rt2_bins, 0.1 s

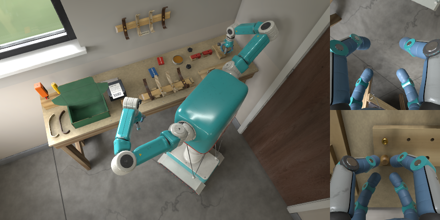R 226 -625 59, 0 0 -100, 29 -96 0, 23, tips 0 -19 123, 18 0 123, 0 18 123, -18 0 123. L 295 330 205, 0 0 -100, -42 -91 0, 56, tips 0 34 123, 35 0 123, 0 -35 123, -34 0 123. Base. Camera -170 663 1363, 29 -38 -88, -78 -62 1

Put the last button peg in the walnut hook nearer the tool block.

0 128 127 122 128 128 128 208 128 128 128 128 128 128 128 128 128 128 128 128 128 128 128 128 128 128 143 128 128 128 128 128 128 128 128 128 128 128 128 128 128 128
